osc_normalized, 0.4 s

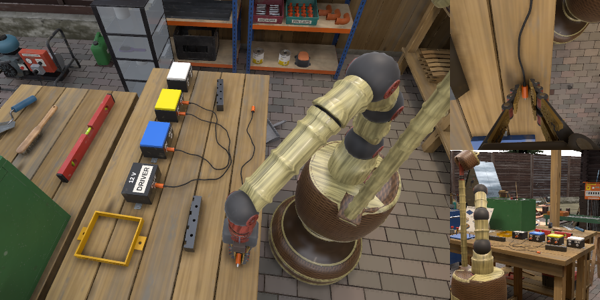R 258 546 904, -3 8 -100, -93 -36 0, 21. Base. Camera 154 783 1776, 31 -52 -80, -88 -48 -2

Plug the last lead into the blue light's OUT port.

[0.003, -0.010, 0.003, 0.009, -0.005, 0.000, 1.00, 0.000, 0.000, 0.000]
